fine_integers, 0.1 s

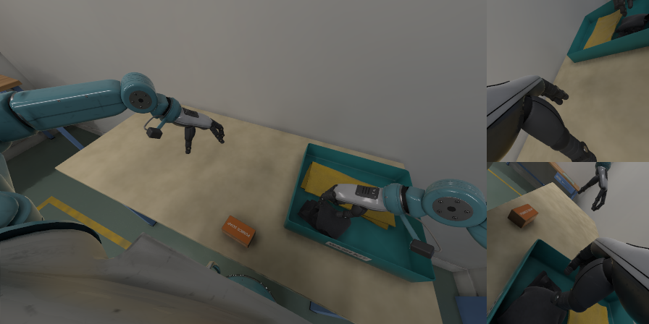R 416 -120 906, 3 13 -99, 21 97 14, 22, tips 15 21 124, 15 72 125, 7 44 74. L 439 297 974, 2 -1 -100, -76 64 -2, 96, tips 15 10 124, 21 -103 125, 4 -104 126. Base. Head 24 51. Camera 143 31 1346, 58 26 -77, 40 -92 0
41649,-12000,90551,3312,31057,2144,2193,1522,2096,12432,1511,7208,12504,665,4370,7399,43941,29712,97381,-13206,28394,-325,9600,1520,1030,12363,2122,-10298,12516,381,-10402,12562,0,0,0,4149,8828

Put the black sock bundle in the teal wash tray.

41319,-11256,90094,2865,31122,2138,2154,1540,2090,12429,1506,7217,12502,662,4371,7410,43927,29716,97393,-13205,28393,-335,9600,1524,1041,12370,2126,-10438,12466,384,-10419,12560,-1,5,-1,4135,8828
